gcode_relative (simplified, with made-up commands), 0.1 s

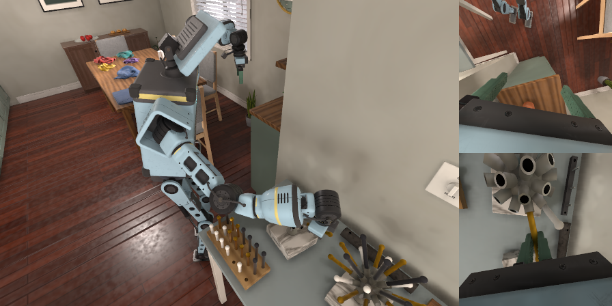R 527 -556 978, 16 21 -96, 70 67 26, 11. L 340 291 1216, 0 0 -100, 0 100 0, 110. Base. Camera 215 -1002 1742, 2 77 -64, 100 -7 -6

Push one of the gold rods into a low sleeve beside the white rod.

T1 G91 G1 X-0.4 Y0.5 Z-0.1 A0.0 B0.0 C0.0 S0.0
